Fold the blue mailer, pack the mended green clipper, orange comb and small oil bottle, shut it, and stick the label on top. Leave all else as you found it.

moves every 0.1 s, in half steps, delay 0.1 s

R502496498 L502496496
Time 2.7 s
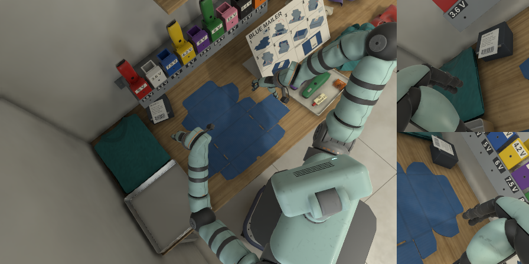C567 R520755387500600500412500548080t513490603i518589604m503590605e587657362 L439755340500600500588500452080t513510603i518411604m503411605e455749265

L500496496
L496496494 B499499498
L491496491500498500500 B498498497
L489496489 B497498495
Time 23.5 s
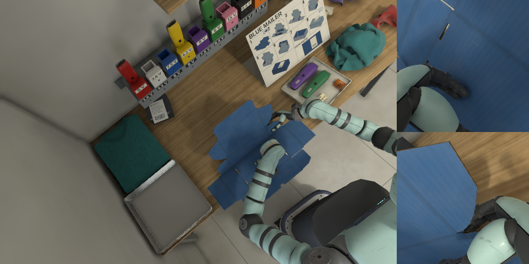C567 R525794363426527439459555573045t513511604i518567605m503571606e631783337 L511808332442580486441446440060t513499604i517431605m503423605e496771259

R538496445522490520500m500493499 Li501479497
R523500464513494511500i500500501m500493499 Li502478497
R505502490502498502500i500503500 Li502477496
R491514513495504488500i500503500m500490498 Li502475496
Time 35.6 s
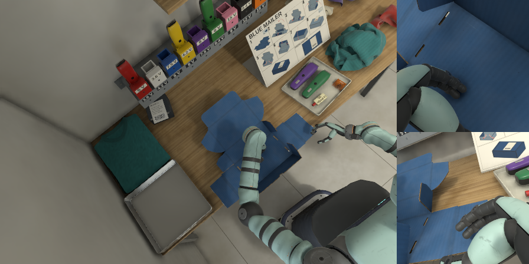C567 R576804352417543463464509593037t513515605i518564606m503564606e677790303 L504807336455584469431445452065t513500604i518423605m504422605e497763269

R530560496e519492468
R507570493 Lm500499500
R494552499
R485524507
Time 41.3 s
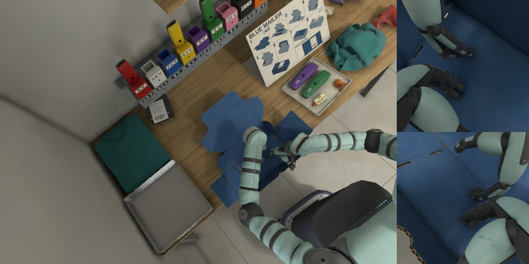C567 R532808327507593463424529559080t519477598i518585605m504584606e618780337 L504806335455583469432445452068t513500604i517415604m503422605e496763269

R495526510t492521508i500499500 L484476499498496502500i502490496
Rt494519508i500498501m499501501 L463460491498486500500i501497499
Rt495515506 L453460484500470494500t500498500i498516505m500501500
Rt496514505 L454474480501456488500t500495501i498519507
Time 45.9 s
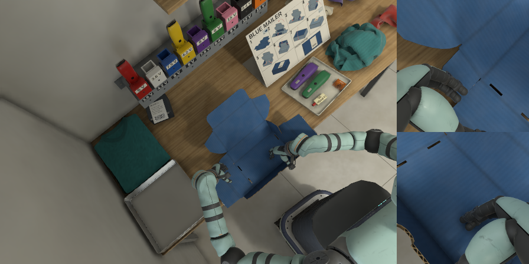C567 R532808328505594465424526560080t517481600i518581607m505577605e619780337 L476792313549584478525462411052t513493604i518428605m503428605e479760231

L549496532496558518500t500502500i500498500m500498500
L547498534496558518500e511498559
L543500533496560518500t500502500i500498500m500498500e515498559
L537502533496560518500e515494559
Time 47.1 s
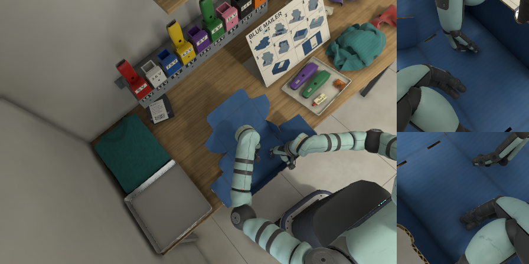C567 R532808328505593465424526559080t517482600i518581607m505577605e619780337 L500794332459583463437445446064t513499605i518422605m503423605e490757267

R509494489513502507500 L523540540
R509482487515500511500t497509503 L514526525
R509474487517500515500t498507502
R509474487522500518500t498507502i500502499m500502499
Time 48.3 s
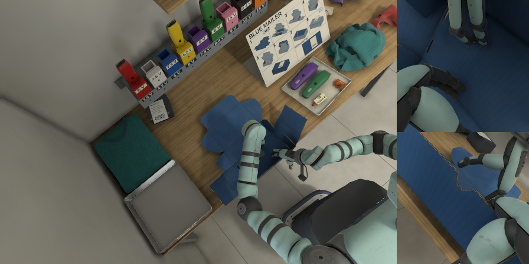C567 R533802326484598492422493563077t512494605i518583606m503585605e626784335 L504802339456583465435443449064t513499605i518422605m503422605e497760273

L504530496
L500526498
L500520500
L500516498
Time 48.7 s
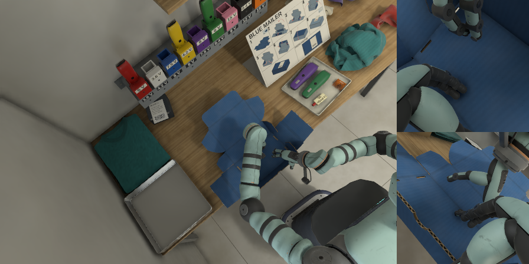C567 R534801326480598497423486562078t512494605i518585606m503585605e629785335 L505808339456583465435444449062t513499605i518425605m503423605e498763272

L496514494500500502500
Li500494500m500496501
L494512495i500492500
Li499491500m500495501
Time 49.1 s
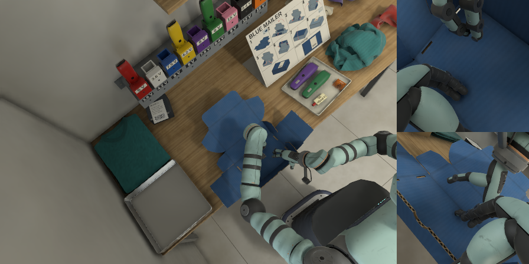C567 R534801326480598497423486562078t512494605i518585606m503585605e629784335 L505808339457584466434445448060t513499605i518428605m503425605e499763272

R493500509498500498500 Li499490500m500494501
R484504523496500496500 Li499489499
R482510526489500491500 Li499488498m500493500
R486512521483500485500 Li499487498m500493500
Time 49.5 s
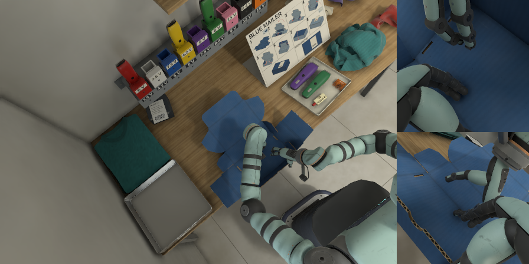C567 R533802328482598495422489562078t513494604i518585606m503585605e628783336 L505808339457584466434445448060t513499605i518427606m503425605e499763272

R489514511476500482500
R492518505472500478500t500501500 Li499486498m500492500
R500522498470500476500e476488506 Li499485498m500492500
R503522492472500478500 Li499484497m500492500
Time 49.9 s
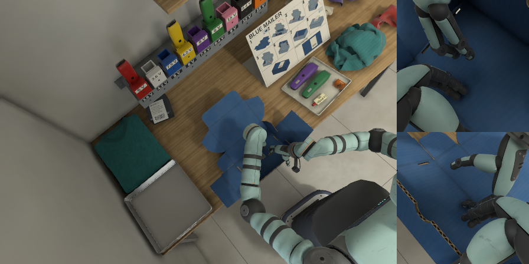C567 R531806330497597476423513562078t513494604i518585606m503585605e622781337 L505808339457584466434445448061t513499605i518426606m503424605e499763272

R503524494481500484500 Lm500491500
R502524498489500493500 Li499483497
R500518500 Li499483497
R502518500m500499502 Li499483496
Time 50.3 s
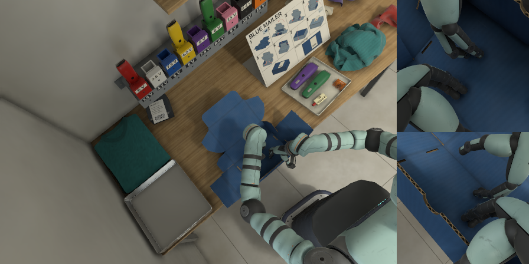C567 R532809328505593465424526560078t513494604i518585606m504584604e620780337 L505808339457584467434445448062t513499605i518425606m503423605e499763272

R502516500498500496500t500502501m499499502 Li499482496
Rm499497503
Ri500499500m499497502 Li499481496
Rt500505501i500498501m499496502
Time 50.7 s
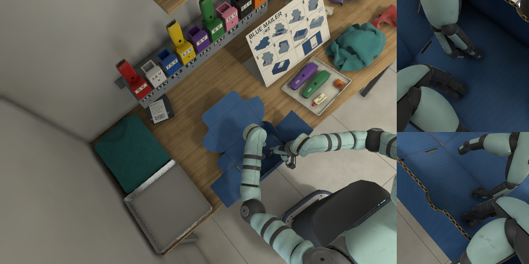C567 R532810329504594466424525560077t513494605i518585606m505583604e620780337 L505808338457584467434445448063t513499605i518425606m503423605e499763272

Li499480495m501492500
hold
Li499480495
Li499479495m501492501
hold
L498506498
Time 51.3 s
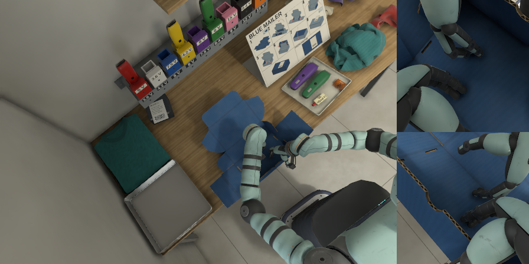C567 R532810329504594466424525560072t513498605i518583606m505583604e620780337 L505808338457584467434445448063t513499605i518424605m503422605e499763272

L498494498i498478494
L500486500
L500478500i499486495
L487464483i500496499m499505500
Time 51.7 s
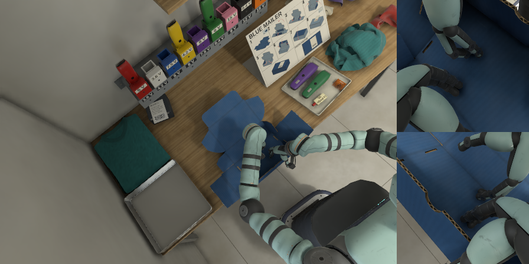C567 R532810329504594466424525560073t513497605i518583606m505582604e620780337 L504806338456583466435444449074t513499605i516409602m504415606e498762272

R504514496 L467450463t500499500i501510504m499499499
L458458459500484494500i501517505m499503499
L457476467501460486500t500498500i501515504m500504500
L460488473502446482500i501510502m500505500
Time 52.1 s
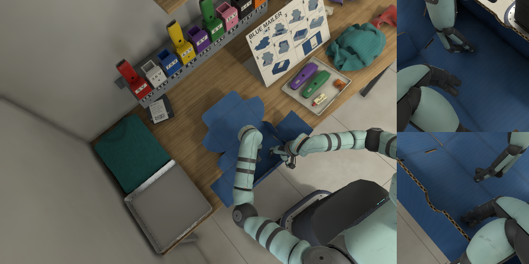C567 R532810329504594466424525560073t513497605i518583606m505582604e620780337 L499798332459584464437445445071t513499605i517412604m503416605e491759267

L464490477502444482500t500498500i501507500m500505500e479504464
L466490479502442482500t500499500i500505500m500505500e483506465
L468494481502442482500t500495500i500501500m500501500
L468494481502444482500t500499500i500501500m500501500
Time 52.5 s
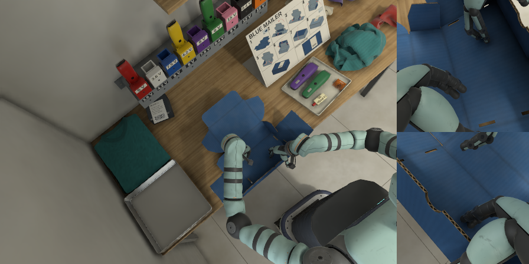C567 R532810329504594466424525560073t513497605i518583606m505582604e620780337 L491796327489588454458454422060t513497605i518424605m503423605e485759258

L470494480504444482500t500499500i500502500
L472496482504442482500t500498500i500504500m500502500
L472498482502442480500t500499500m500503500
L472498482502444480500t500497500m500501500
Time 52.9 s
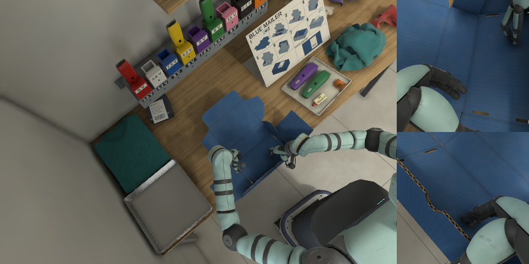C567 R532810329504594466424525560073t513497605i518583606m504582604e620780337 L486795323521589459490461409057t513495605i518426605m503424605e482760249

L474498482504444482500t500501500m500501500e498514454
L474500482504442482500t500499500i500501500e502518454
L474502482502442482500t500497500i500503500m500502500
L473502486502444482500t500498500i500502500m500503500
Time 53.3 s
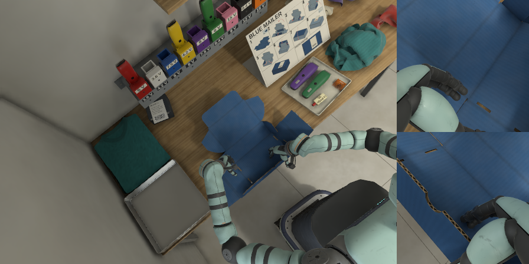C567 R532810329504594466424525560073t513497605i518583606m504582604e620780337 L481795319549584478525462411054t513493605i518428605m503425605e481762238

L471504490504444482500t500498500i500502500m500501500
L471506494504444482500t500501500m500501500
L470506498502444482500t500499500
L468508501502442482500t500497500i500502500m500501500e512516479
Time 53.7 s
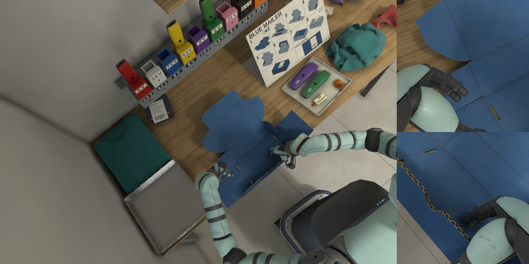C567 R532810329504594466424525560073t513497605i518583606m504582604e620780337 L475796318565576505555458427050t513491605i518430605m503427605e481764229

L466510503504442482500t500497500m500503500e515520483
L468512505504442482500t500498500m500501500e513518487
L470512506502444482500t500501500
L480508506503460488500t500500499m500501500
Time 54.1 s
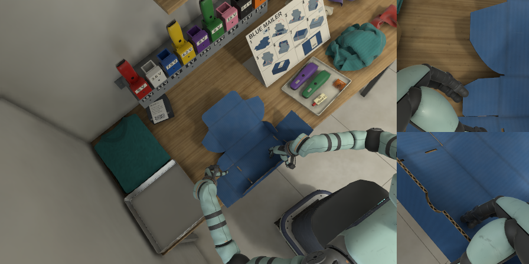C567 R532810329504594466424525560073t513497605i518583606m504582604e620780337 L467798319566566536574450455046t513489605i518432605m503429605e484768225

L492504503t500497500i500502500
hold
L502498502500500500500t500500501i500501500m500503500
Lt500502500i500499500
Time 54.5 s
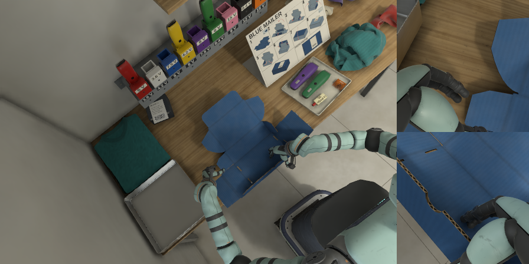C567 R532810329504594466424525560073t513497605i518583606m504582604e620780337 L464799321562561549578446468043t513488604i518433605m503430605e485769224

Lt500502500i500499500
L497516506
L491542517
L500544522
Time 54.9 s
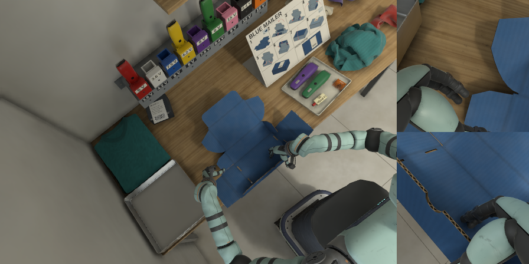C567 R532810329504594466424525560073t513497605i518583606m504582604e620780337 L464800321562561549578446468044t513489605i518433605m504432605e486770224

L514530521
L527510514502502500500
L537496505506502498500
L537478491508504497500
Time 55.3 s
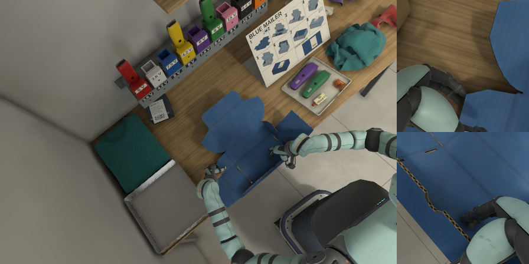C567 R532810329504594466424525560073t513497605i518583606m504582604e620780337 L466807325563561549578446467044t513489605i518433605m504432605e488773228

L532458477510504497500
L534456479510504495500
L543462490510504495500t500499500i501500500m500501500
L551470506t500497500i500502500
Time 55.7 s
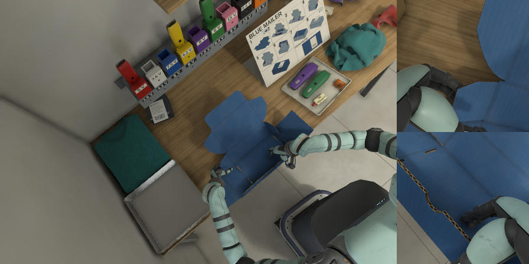C567 R532810329504594466424525561073t513497605i518583606m504582604e620780337 L474801322565556551576447462045t513489605i517431605m504432605e489773221

L552478520504502498500t501490499i500507500m500503500e509512511
L547490536500500500500t501489498i500508499m500504499e510514529
L540500545496500500500t500494499i500506499e508510544
L532512550494498500500t499504500i500501500m500501500
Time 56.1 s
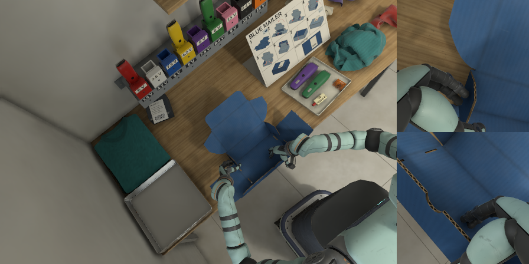C567 R532810329504594466424525561073t513497605i518583606m504582604e620780337 L484796326566554552575447460034t513482604i517434605m504435605e491775223

L522522548494496499500t499506501
L514530545492496499500
L507538542490494499500
L504528528492494499500
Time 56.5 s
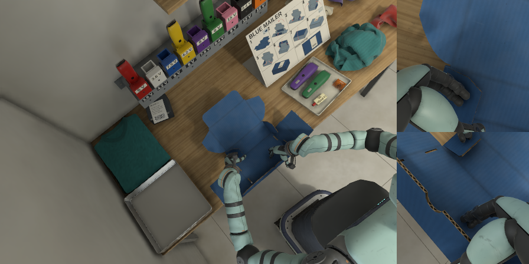C567 R532810329504594466424525560073t513497605i518583606m504582604e620780337 L489801336566556550575444464036t513485604i517436605m504436605e493777233

Lt500501500m500498500
L503482486506504503500t500502500i500498500m500496500
L501454464515510507500t500501500i500499500m500497500
L496452448519514510500t500503500i500498500m500495500
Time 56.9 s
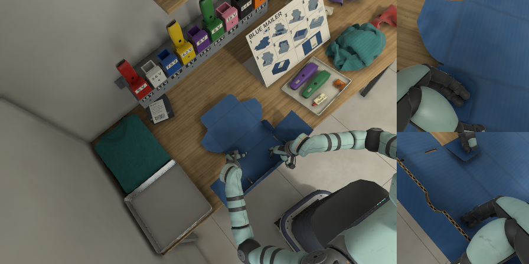C567 R532810329504594466424525560073t513497605i518583606m504582604e620780337 L490803338565557550576444466038t513486604i517435605m504436605e493777236

L489468441519518514500t500501500i501500500m500498500
L476482432524524520500m500500501
L461494423528528526500t500499500i500501500m500501500
L461502413526528526500t500497500e520500408
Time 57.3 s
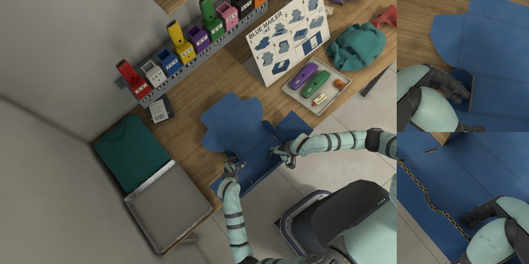C567 R532810329504594466424525560073t513497605i518583606m504582604e620780337 L487796326565557550576460448041t512487604i518434605m504432605e492777220

L470508406524524524500t501493500i499504500m500501500
L482518401522524522500t500499500i500501500m500503500
L492526400522522520500t500497500i500503500m500502500
L513532411517518517500t500502500i500499500m500502500
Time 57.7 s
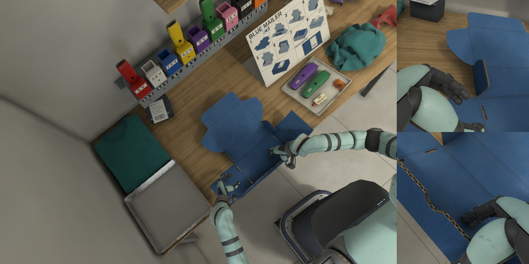C567 R532810329504594466424525561073t513497605i518583606m504582604e620780337 L480798305563560549569485429035t513483604i517437605m504434605e498776200

L536534429513514513500e564516447
L549528462507510507500i500499500m500501500e555518467
L550520496t500500501i500501500m500501500
L532512525t500497500i500502500
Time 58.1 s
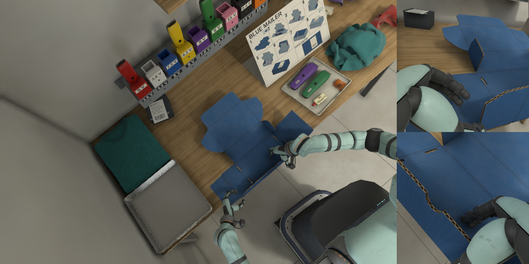C567 R532810329504594466424525561073t513497605i518583606m504582604e620780337 L486805290562561549562500421036t513485604i518436605m504436605e511779187

L510506547500500500500t500499500i500501500
L491500555t500497499i500502500m500501500
L476496554t500490498i500506499m500504499
L483496556t499500500i500503500m500503500
